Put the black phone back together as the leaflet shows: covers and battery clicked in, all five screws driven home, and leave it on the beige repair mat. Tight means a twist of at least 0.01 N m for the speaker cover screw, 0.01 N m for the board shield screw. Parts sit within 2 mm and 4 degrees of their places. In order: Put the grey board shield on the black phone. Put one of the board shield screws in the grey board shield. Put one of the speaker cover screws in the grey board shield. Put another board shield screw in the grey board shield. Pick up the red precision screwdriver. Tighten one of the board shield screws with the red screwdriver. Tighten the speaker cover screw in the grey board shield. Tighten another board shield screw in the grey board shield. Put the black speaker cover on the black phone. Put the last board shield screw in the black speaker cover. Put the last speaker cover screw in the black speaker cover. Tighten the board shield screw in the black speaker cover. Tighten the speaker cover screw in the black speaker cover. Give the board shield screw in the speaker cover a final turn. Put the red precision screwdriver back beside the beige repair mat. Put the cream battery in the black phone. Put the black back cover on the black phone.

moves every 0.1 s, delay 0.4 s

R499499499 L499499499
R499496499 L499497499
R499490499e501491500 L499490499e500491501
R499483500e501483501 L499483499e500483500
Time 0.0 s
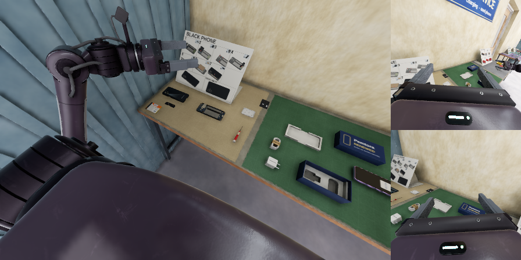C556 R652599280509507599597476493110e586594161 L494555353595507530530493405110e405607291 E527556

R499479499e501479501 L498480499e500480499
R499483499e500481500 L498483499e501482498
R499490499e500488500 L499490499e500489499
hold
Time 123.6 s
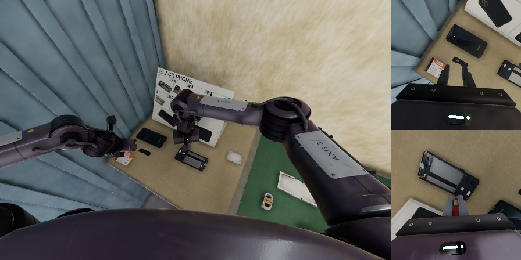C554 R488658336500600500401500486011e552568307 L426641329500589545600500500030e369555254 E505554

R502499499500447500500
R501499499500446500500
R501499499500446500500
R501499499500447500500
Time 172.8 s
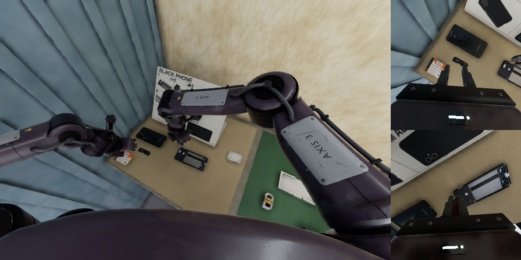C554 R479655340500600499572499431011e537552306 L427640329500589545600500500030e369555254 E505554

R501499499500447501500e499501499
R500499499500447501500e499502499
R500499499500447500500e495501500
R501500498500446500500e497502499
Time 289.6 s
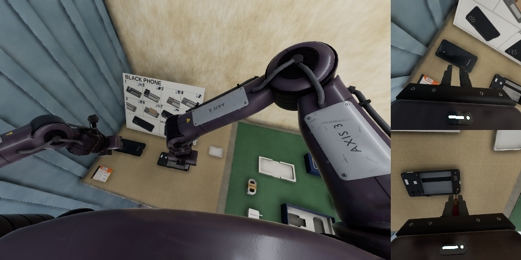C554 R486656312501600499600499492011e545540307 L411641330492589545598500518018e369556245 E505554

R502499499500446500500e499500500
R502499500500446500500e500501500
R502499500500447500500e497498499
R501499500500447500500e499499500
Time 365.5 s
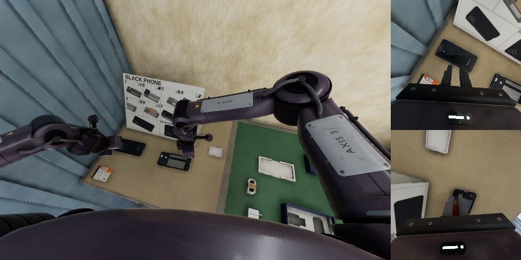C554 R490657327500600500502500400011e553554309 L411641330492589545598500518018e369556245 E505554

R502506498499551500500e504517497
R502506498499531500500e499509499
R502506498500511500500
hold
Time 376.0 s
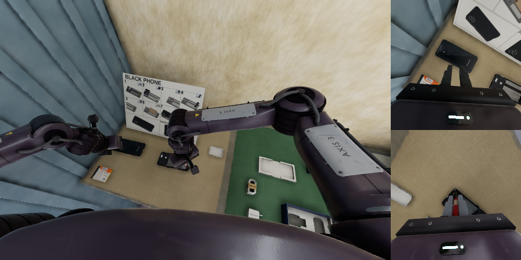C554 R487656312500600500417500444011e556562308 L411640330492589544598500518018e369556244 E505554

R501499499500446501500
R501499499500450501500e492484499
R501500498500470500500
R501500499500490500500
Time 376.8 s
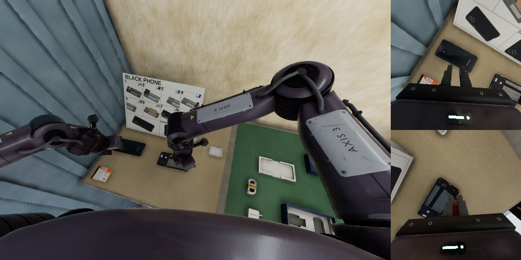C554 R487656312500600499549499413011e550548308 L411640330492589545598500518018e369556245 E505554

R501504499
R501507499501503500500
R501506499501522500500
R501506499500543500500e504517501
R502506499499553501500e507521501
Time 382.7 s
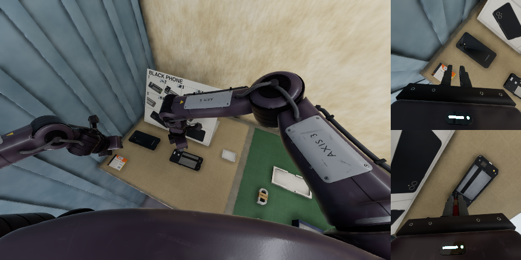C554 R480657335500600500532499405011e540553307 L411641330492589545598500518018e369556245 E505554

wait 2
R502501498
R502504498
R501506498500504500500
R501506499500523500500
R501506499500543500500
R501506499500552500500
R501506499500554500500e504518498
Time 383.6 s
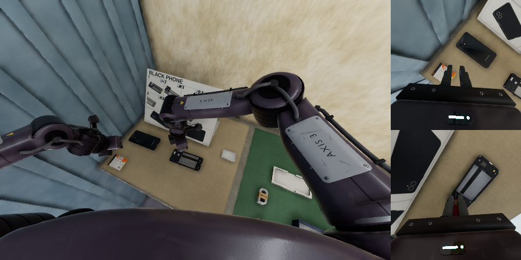C554 R481658335500600499532499405011e540553307 L411641330492589545598500518018e369556245 E505554

R502506499500555500500e503517498
R502506498500555500500e502518498
R502506498500554500500e503518497
R502506498500550500500e502516497
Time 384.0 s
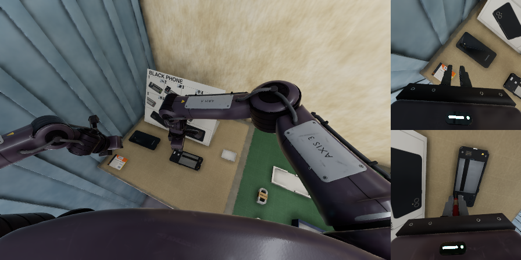C554 R480658335501600500479500402011e542559308 L411641330492589545598500518018e369556246 E505554

R502506498500531500500
R502506498499511500500
hold
hold
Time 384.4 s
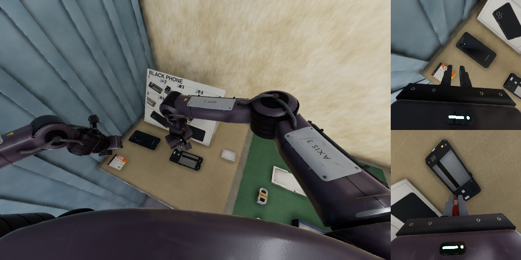C554 R480658336501600500413501450011e543565307 L411641330492589545598500518018e369556245 E505554

L505499492498498496500
L510498484496496491500
L515497478494495488500
R502504498 L519497476493493485500
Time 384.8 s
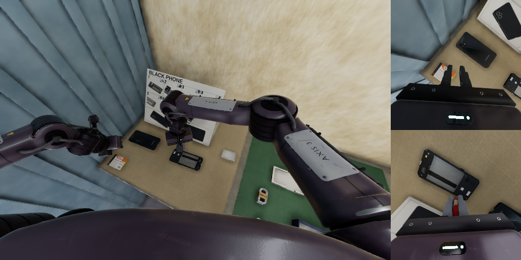C554 R480658336501600500403501475011e544567307 L411641330492589545598500518018e369556245 E505554

R502498498 L523498478491492484500
R502490498 L525498482490492484500
R501483499e502487501 L528496489490493485500
R501482499502502502500e503483504 L532496495490493486500
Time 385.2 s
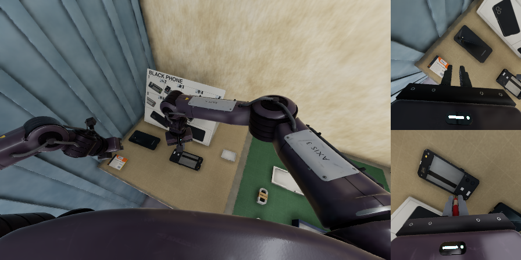C554 R480658336501600500403501475011e544567307 L415640324501592539597490523018e369557241 E505554

R501484503509508508500e526489504 L536497503489492486500
R501486507516514516500e551506501 L539496511488492486500
R502486510520519523500 L544495521487493487500
R502487510521521528500e565527486 L548496528487493487500
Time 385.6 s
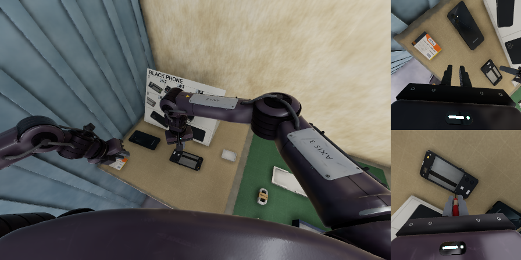C554 R481655335501600499403500476011e545564307 L424640316517594529589473536018e369557240 E505554

R500486509519519530500e564544474 L548496533487493488500
R499486508518518530500e558554462 L547496536487493489500
R501487508515516528500e547546459 L543496536489494490500
R503488506513512525500 L538496532490496492500
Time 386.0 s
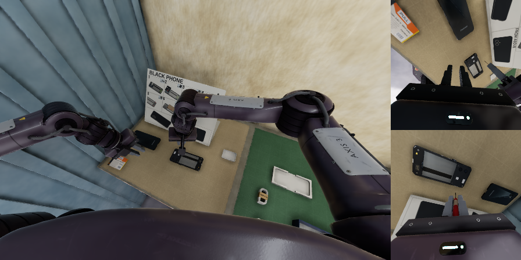C554 R481648338485597517401487490011e565565308 L441638320535592515577462551018e371554259 E505554

R503490504510508520500 L530496526492497494500
R502493503507506515500 L522498519495497495500e520500523
R501496502505503510500 L514498512497498497500
R500497501504501506500 L508498506498499499500
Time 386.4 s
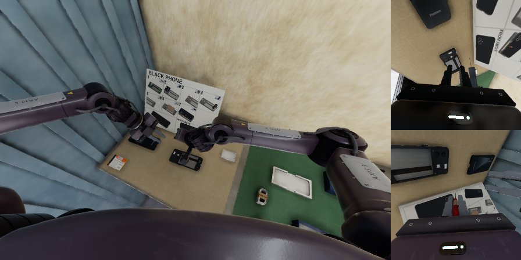C554 R480642342454571553420441510011e589584293 L463637337552586500563462568018e380551283 E505554

L504499503
hold
hold
hold
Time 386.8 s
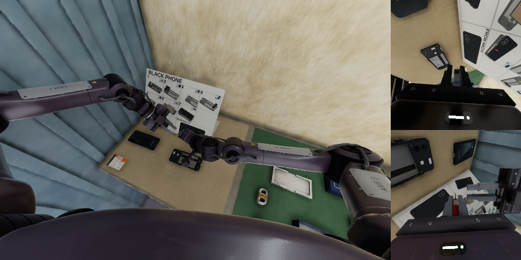C554 R481638344445553565437423509011e596588286 L473635347558581494557465574018e389551294 E505554

hold
hold
hold
hold
hold
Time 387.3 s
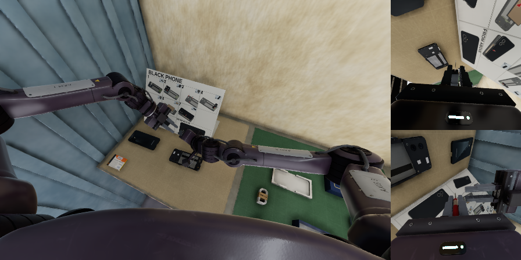C554 R481638344444550566439421508011e597588285 L474635348558581493557465575018e390551295 E505554

hold
R500500498
L500499498
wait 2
R501499499 L505506499500500499500
L510513498499500498500
L510513497
L509509498500500499500
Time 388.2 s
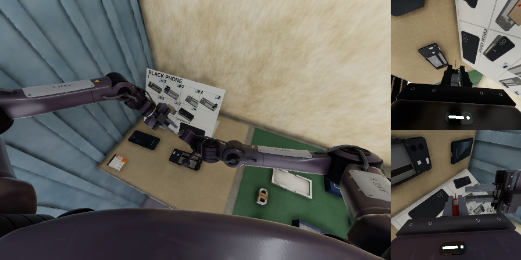C554 R480638344444550566439421508011e596589285 L474635348558581493557465575018e390551295 E505554

L506506498
L504504498
hold
L502501499
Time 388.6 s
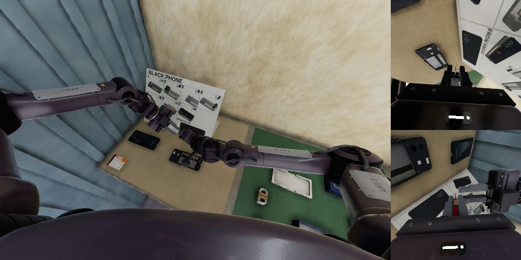C554 R481638344444550566439421508011e596589285 L477640348560580492556465575018e391554297 E505554

L501500499500500500483
hold
hold
hold
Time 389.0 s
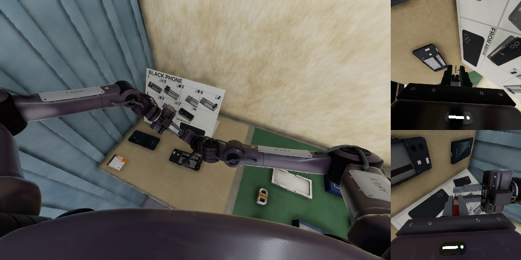C554 R481638344444550566439421508011e596589285 L478642347560579493556465575018e392555297 E505554

hold
L501499499
hold
hold
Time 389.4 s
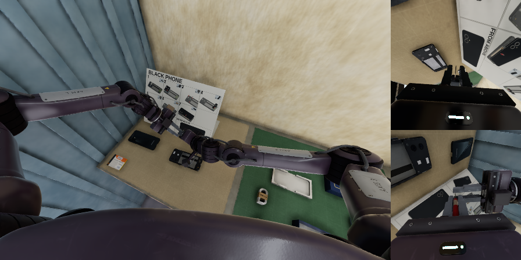C554 R481638344444550566439421508011e596589285 L478642347560579493556465575010e392555297 E505554

R500499499500500501515
hold
hold
hold
hold
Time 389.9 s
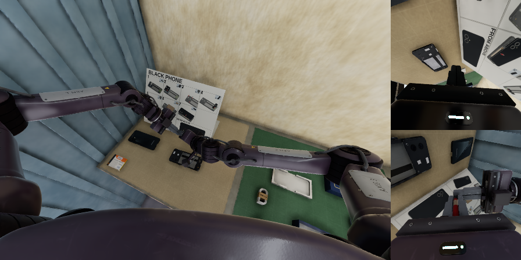C554 R481638344444550566439421508011e596589285 L478642347560579493556465575001e392555298 E505554

R501500499
hold
hold
hold
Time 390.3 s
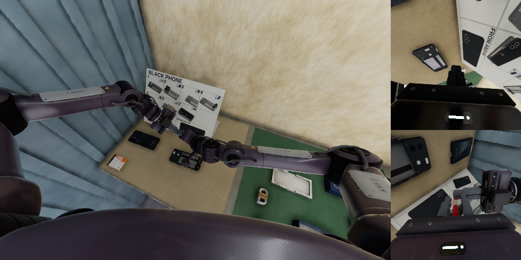C554 R480638344444550566440421508026e596589285 L478642348560579493556465575001e392555298 E505554

R505496494
R510491488
R514486482500500500500e515491492
R518483477e519488489
R524479471e525486482
R528476468501499498500e529483477
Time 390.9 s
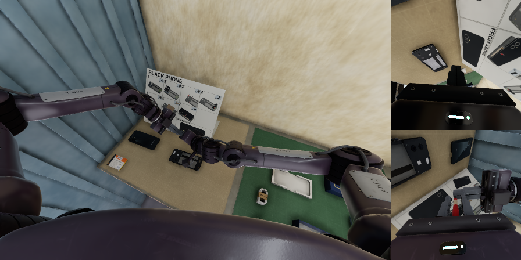C554 R481638343444550566440421508026e598588285 L479642347560579493556465575001e392555297 E505554

R530481474505495491500e528479478
R531490481510490483500e523478480 L503500497501501501500
R532497489514485475500e520476483 L513504488506507504500
R532501494517481470500e516476485 L524509478511513507500
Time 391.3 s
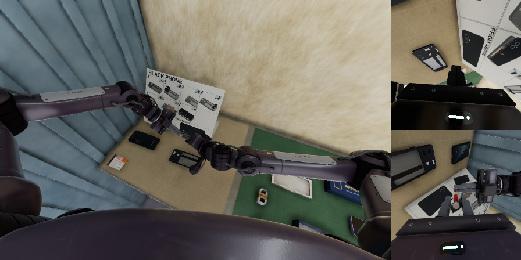C554 R489631334444550566439421508026e607584279 L479643347560579493556465575001e392555298 E505554

R532503496517479468500 L529511474512516509500
R533503496516479468500 L529510473512517509500
R533502495516478469500 L529510473512518509500
R532502495515477469500 L529511473511518509500
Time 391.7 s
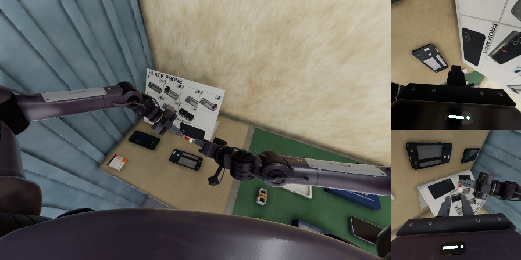C554 R503625325447554565422438488026e618574269 L481643345558581493560463571001e394555299 E505554

R531503495514476469500 L528510474510519509500
R531503496513476469500 L528510474509519509500
R532503495513475469500 L528510474508519509500e548495518
R532502495512474469500 L528510473508519510500
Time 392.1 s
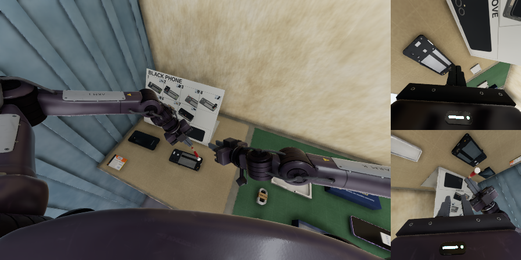C554 R517626324454561564414488450026e624565260 L494649334544589495581462545001e402554306 E505554

R531502495511474470500 L528510473507519510500
R531503495510474470500 L528510473506519510500
R531502496510473470500 L528509474505520510500
R531502495509472471500 L527510473505520510500
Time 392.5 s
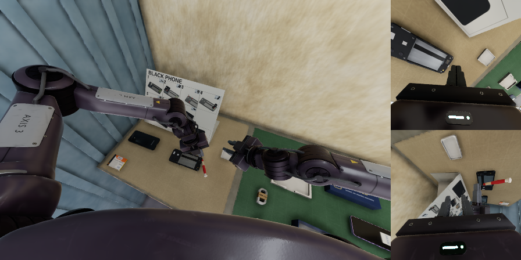C554 R532628322461568562445536425026e628560250 L507654323530595497595471514001e420553314 E505554

R531502495508471471500 L527510473504520510500
R531501495507471471500 L525509475503518509500
R531501496506470472500e500501483 L515512485501511505500
R530502495506469472500 L504515495e511518496
